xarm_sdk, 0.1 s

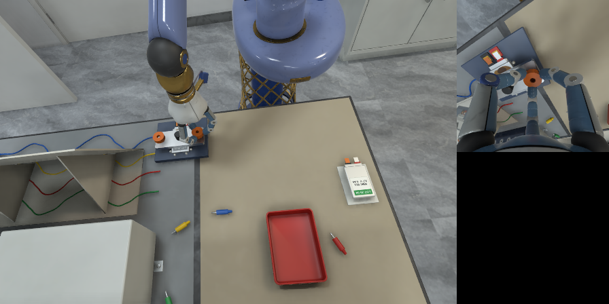R 378 -268 54, 0 0 -100, 84 54 0, 25, tips 0 -21 145, 17 10 145, -18 9 145. Base. Camera 773 -142 620, -49 -7 -87, 6 99 -12
arm.set_servo_cartesian([378.1, -267.8, 53.5, 180.0, 0.3, 122.5])
arm.set_gripper_position(149)
arm.move_thumb(0.0, -20.6, 145.2)
arm.move_index(17.4, 10.4, 144.7)
arm.move_middle(-18.2, 9.4, 144.7)
base.move(0.0, 0.0, 0.0)

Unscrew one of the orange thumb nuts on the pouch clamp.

arm.set_servo_cartesian([378.1, -266.7, 53.3, 179.6, -0.1, 153.5])
arm.set_gripper_position(60)
arm.move_thumb(0.0, -2.7, 136.3)
arm.move_index(-2.5, -4.7, 131.1)
arm.move_middle(3.8, -1.6, 131.8)
